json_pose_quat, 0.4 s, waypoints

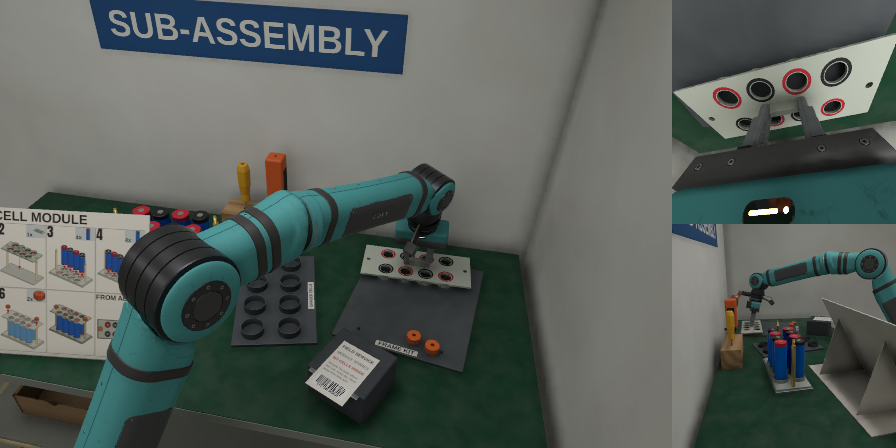R 862 -382 840, 21 3 -98, -11 99 0, 37. Camera -72 -461 1587, 78 23 -58, 30 -95 2
{"arm": {"position": [0.862, -0.382, 0.840], "rotation": [0.109, -0.056, 0.992, 0.008], "gripper": 0.037}}

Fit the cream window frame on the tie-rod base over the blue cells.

{"arm": {"position": [0.861, -0.379, 0.869], "gripper": 0.027}}
